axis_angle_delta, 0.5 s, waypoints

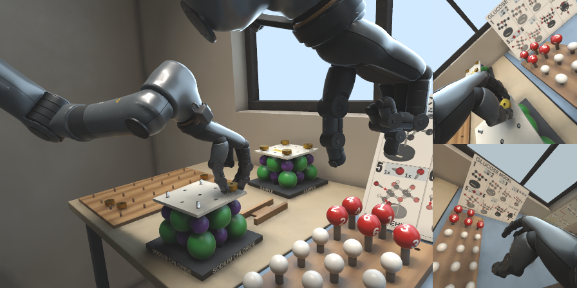R 502 -400 244, 0 0 -100, 92 -40 0, 40, tips 17 8 124, 27 84 125, 6 44 75, -13 40 67. L 528 -117 128, 0 0 -100, -100 -1 0, 18, tips 17 -30 123, 25 -64 124, 6 -65 124, -13 -40 64. Base. Camera 174 -570 329, 57 80 -20, 80 -59 -8

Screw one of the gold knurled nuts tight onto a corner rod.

right position: 0.0 0.1 0.0; rotation: 0.59 -0.80 0.09 0.3; gripper: 3.9; thumb: 0.0 0.0 0.0; index: 0.0 0.0 0.0; middle: 0.0 0.0 0.0; ring: 0.0 0.0 0.0
left position: 0.0 0.3 0.0; rotation: 0.00 0.00 -1.00 61.8; gripper: 0.3; thumb: 0.2 -1.5 -0.5; index: -0.1 0.7 -0.2; middle: 0.0 0.8 -0.3; ring: 0.0 0.0 -0.5
base: 0.0 0.0 0.0
